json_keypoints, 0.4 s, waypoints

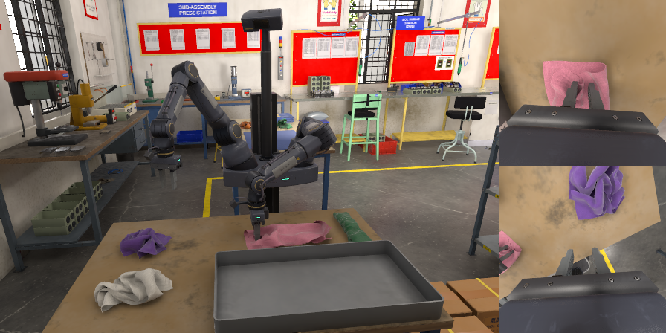R 399 -440 209, 0 0 -100, -42 -91 0, 35. L 487 -110 16, 0 0 -100, -100 -1 0, 20. Base. Camera 1583 -213 665, -95 7 -32, 8 100 -3
{"right": {"points": [399.1, -440.7, 328.7, 410.2, -415.2, 208.8, 387.2, -465.1, 208.7]}, "left": {"points": [487.3, -110.6, 135.6, 467.1, -110.7, 15.6, 507.1, -110.2, 15.5]}, "base": [0.0, 0.0, 0.000]}

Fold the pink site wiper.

{"right": {"points": [399.2, -440.8, 328.6, 410.3, -415.3, 208.7, 387.4, -465.1, 208.6]}, "left": {"points": [490.4, -110.8, 135.0, 464.1, -110.8, 15.1, 516.0, -110.2, 15.0]}, "base": [0.1, -0.1, -0.001]}
